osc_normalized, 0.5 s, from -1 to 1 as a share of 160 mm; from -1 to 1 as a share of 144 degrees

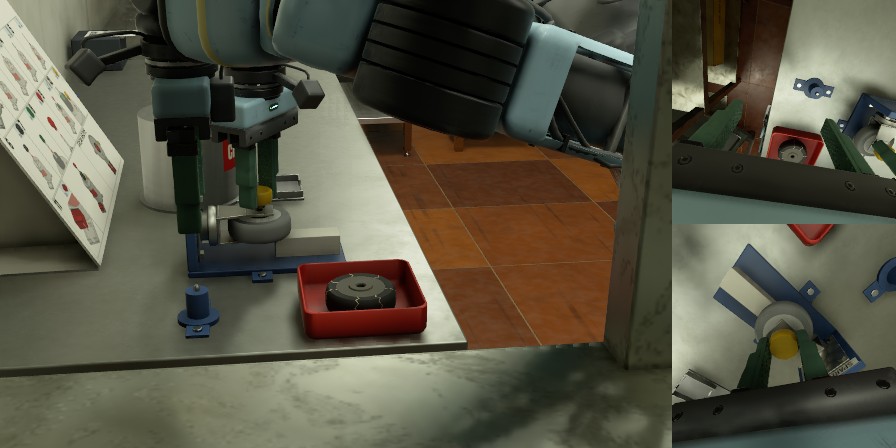R 528 -35 86, 1 -1 -100, 43 90 0, 31. L 558 185 155, 0 0 -100, 16 -99 0, 92. Camera 374 1003 451, 6 -93 -36, -100 -6 -1

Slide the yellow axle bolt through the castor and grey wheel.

[-0.001, -0.003, -0.002, 0.005, -0.001, -0.395, 0.99, 0.000, 0.000, 0.000, 0.000, 0.000, 0.000, -0.68]
